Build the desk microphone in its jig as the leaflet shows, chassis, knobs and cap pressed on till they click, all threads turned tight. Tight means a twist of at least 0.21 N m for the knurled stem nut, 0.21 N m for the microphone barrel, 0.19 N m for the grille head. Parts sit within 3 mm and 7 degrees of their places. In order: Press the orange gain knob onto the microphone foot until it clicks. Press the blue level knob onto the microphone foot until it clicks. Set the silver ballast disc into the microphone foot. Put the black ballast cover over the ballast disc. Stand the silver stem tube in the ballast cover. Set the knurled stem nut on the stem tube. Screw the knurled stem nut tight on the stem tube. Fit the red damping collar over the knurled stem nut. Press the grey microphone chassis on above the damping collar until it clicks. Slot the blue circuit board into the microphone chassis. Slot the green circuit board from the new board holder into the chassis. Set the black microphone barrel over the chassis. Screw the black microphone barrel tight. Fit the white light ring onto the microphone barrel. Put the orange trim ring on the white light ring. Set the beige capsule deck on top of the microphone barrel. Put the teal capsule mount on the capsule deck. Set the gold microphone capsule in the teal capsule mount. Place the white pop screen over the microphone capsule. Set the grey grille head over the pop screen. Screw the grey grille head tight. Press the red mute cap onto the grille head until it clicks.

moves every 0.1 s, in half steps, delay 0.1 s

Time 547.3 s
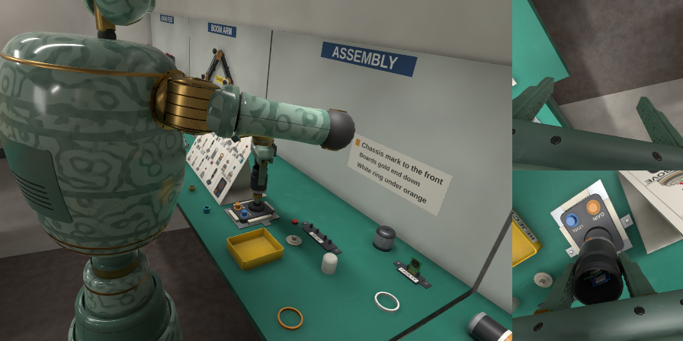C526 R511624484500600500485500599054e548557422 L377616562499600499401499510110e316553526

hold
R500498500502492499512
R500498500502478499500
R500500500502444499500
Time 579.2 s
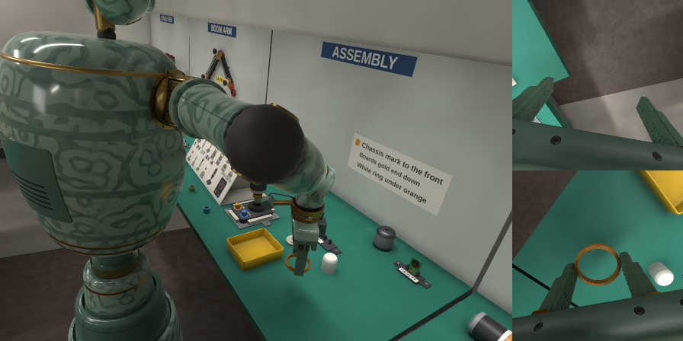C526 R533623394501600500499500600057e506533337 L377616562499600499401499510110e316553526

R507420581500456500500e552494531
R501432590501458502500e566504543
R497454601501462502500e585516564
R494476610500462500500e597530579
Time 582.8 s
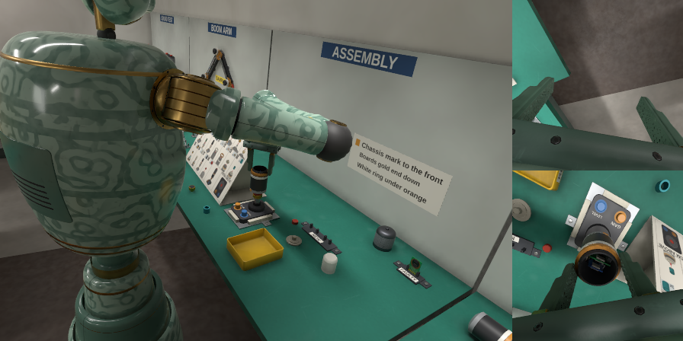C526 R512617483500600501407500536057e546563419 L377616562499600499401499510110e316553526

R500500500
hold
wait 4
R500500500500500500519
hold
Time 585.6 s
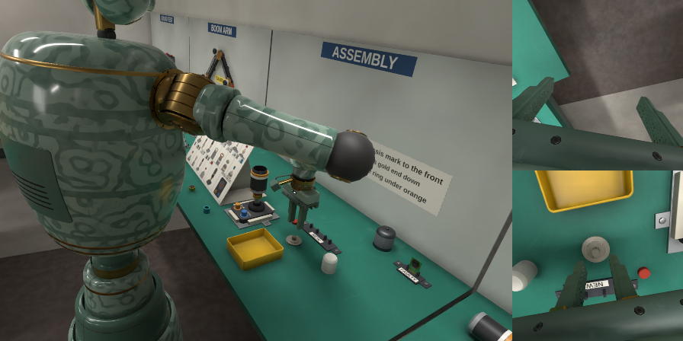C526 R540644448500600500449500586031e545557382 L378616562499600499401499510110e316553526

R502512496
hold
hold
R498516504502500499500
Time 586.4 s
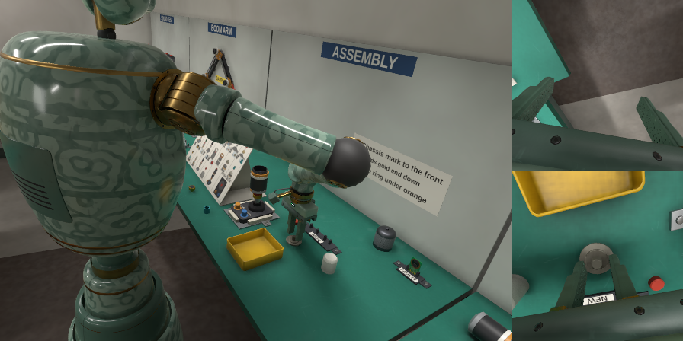C526 R541653448500600500451500587031e545561385 L378616562499600499401499510110e316553526

R499504498502500499478
hold
hold
hold
R500496500
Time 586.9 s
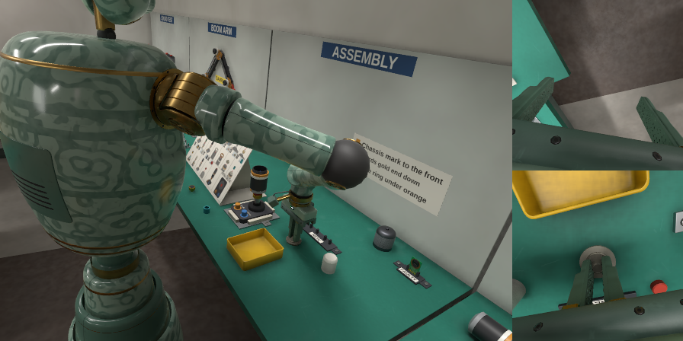C526 R540653448501600501451499587013e545562385 L377616562499600499401499510110e316553526

R500476500
R498452501
R494436505500492500500
R489424511498484501500
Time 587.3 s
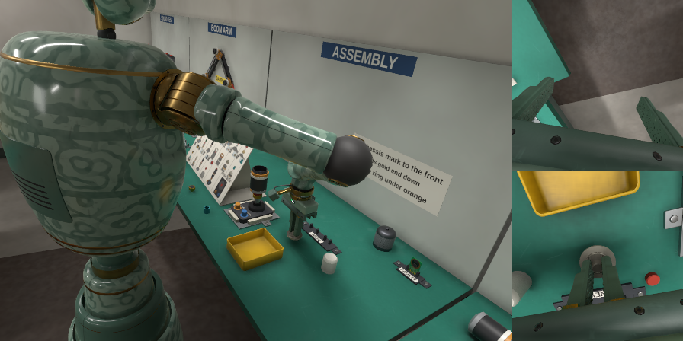C526 R540644449501600502449499586013e545558383 L377616562499600499401499510110e316553526

R485406517498476501500
R483390521500472500500
R480384523500470500500
R476382528498468501500
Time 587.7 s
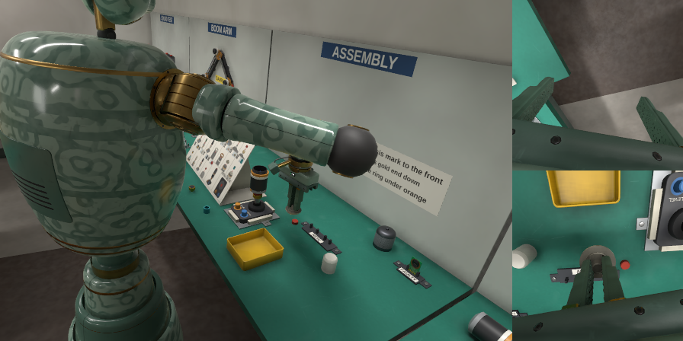C526 R536618453501600502431499572013e545552381 L377616562499600499401499510110e316553526

R470390536498466501500
R460404549498466501500
R443440570500468500500e517504593
R428480586500470500500
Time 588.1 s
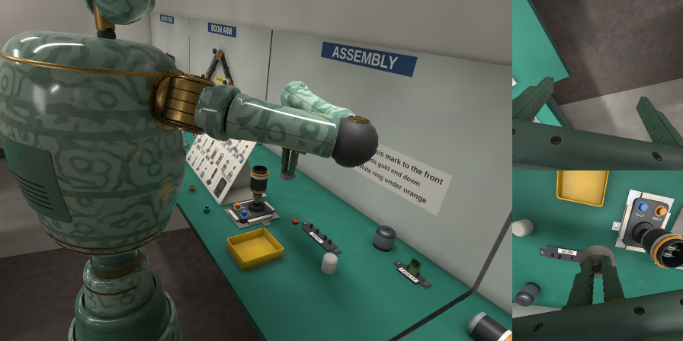C526 R527602464500600501417499555013e549552394 L377616562499600499401499510110e316553526

R427508589500472500500
R431520581500474500500
R447522562500480500500
R463518541503486500500
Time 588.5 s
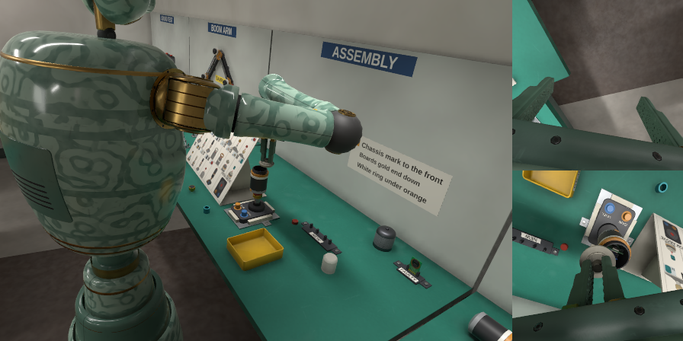C526 R513605481501600500408501539013e548556418 L377616562499600499401499510110e316553526

R482512519503492500500
hold
hold
hold
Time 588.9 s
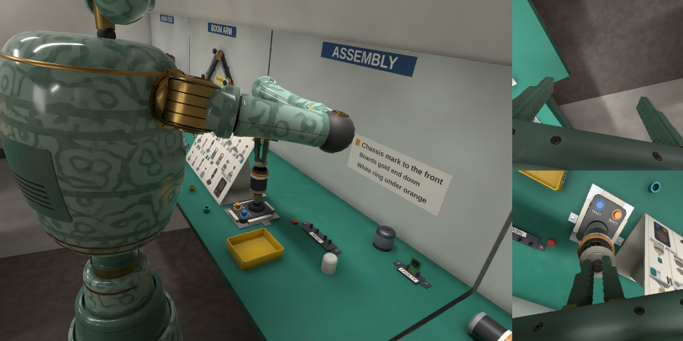C526 R511607484500600501406500535013e547558421 L377616562499600499401499510110e316553526

hold
R502502499498500501500
R503506498
R500508497
R499508498
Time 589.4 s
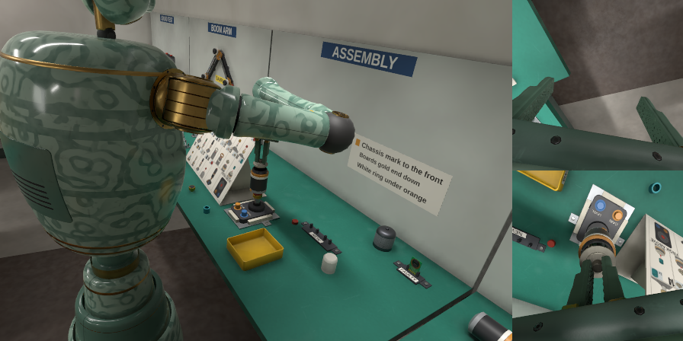C526 R512608483500600500406500535013e547559420 L377616562499600499401499510110e316553526

R499508498
R500508500
R500508500
R500508500
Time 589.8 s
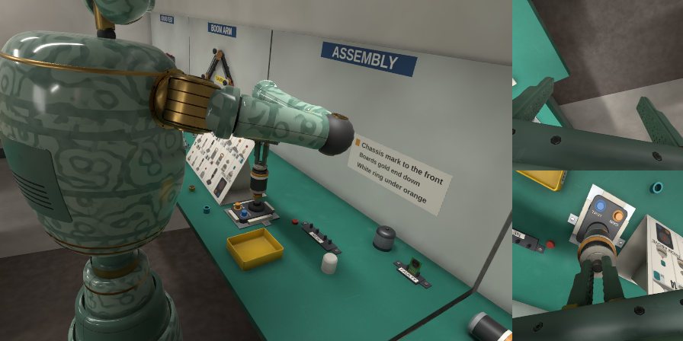C526 R511610483500600500406500535013e547560420 L377616562499600499401499510110e316553526

R499508498
R499508498
hold
hold
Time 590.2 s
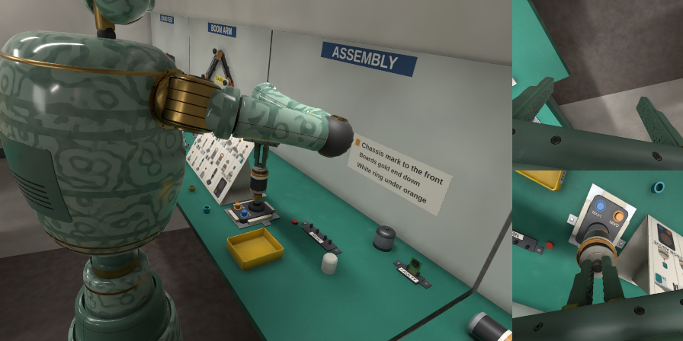C526 R511611483500600500406500535013e547560420 L377616562499600499401499510110e316553526

R500500500
hold
hold
hold
R499500498500500500512
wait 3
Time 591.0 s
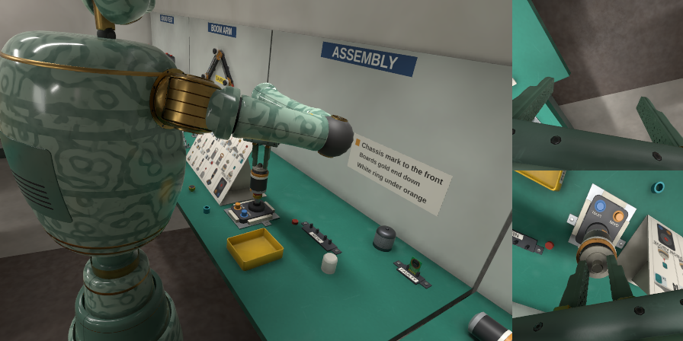C526 R511611483500600500406500535025e547561420 L377616562499600499401499510110e316553526

R500490500
R502468499
R493452498
R470448498500496500500
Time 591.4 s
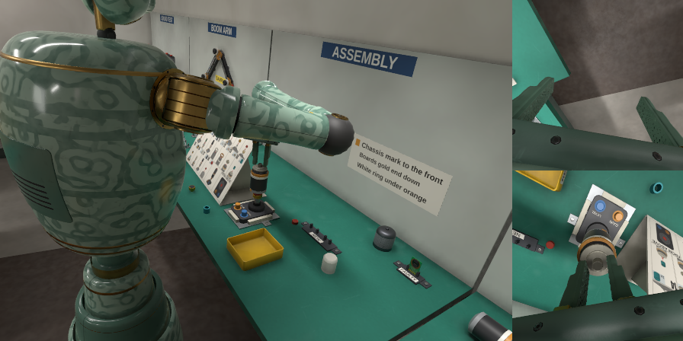C526 R511607483500600501406500535025e548557421 L378616562499600499401499510110e316553526

R441460495500492500515
R410484491500488500500
R391506490500486500500
R391524490498486501500e468520576
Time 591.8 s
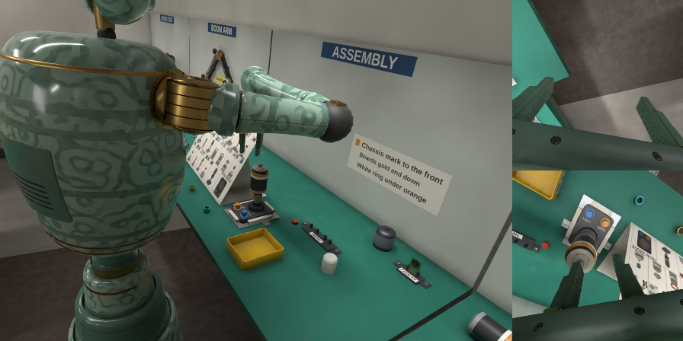C526 R496601482500600501404500529040e545554432 L377616562499600499401499510110e316553526

R405544492498486501500e465540565
R432578494501484502500e465568540
R454602495501482502500e468588514
R464612495501482502500e468596497
